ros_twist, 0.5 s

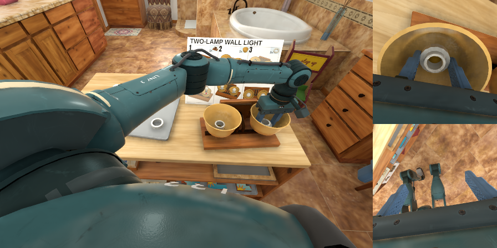R 340 -181 284, 0 0 -100, 0 -100 0, 110. L 577 40 80, 0 0 -100, -68 73 0, 52. Base. Head 38 49. Camera 91 47 511, 52 40 -75, 61 -79 0

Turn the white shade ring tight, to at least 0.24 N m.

right_twist: {linear: {x: 0.000, y: 0.000, z: 0.000}, angular: {x: 0.00, y: 0.00, z: 0.00}}
right_gripper: {position: 0.110}
left_twist: {linear: {x: 0.000, y: 0.000, z: 0.000}, angular: {x: 0.00, y: -0.01, z: -0.07}}
left_gripper: {position: 0.062}
cmd_vel: {linear: {x: 0.000, y: 0.000}, angular: {z: 0.000}}
head: {pan: 0.00, tilt: 0.00}
